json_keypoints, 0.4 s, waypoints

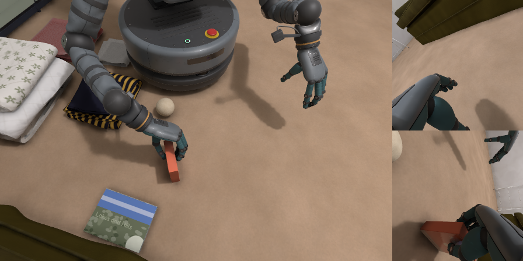R 443 -234 82, 48 -12 -87, 19 98 -3, 24, tips 15 24 125, 21 63 126, 4 62 126, -12 61 122, -28 64 109. L 450 200 156, 0 0 -100, -100 0 0, 96, tips 15 12 123, 21 -106 124, 4 -106 125, -13 -107 122, -28 -104 102. Camera 682 -290 650, -43 24 -87, 45 89 3
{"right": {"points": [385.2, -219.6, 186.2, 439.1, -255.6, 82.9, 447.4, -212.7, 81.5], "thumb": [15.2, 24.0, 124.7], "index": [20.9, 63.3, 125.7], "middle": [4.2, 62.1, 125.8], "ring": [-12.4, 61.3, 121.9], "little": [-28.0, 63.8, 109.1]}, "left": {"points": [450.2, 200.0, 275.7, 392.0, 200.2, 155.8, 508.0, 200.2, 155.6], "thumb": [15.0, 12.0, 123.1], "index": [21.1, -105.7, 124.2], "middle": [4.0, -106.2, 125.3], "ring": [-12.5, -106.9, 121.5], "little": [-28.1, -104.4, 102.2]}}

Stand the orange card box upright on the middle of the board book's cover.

{"right": {"points": [386.0, -220.6, 190.4, 441.7, -248.8, 87.1, 446.8, -223.1, 86.2], "thumb": [16.9, 46.8, 118.5], "index": [20.9, 53.1, 122.7], "middle": [4.2, 59.2, 123.6], "ring": [-12.6, 56.0, 120.4], "little": [-27.9, 60.3, 109.1]}, "left": {"points": [450.2, 200.1, 275.5, 392.0, 200.2, 155.6, 508.0, 200.2, 155.4]}}
